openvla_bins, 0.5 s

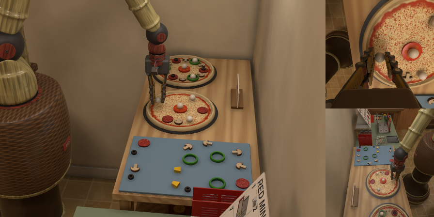R -19 -43 1819, 1 84 55, 100 3 -7, 24. Base. Camera 1042, 0 -83 -56

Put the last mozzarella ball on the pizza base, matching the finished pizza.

128 129 130 128 127 127 46 128 128 128
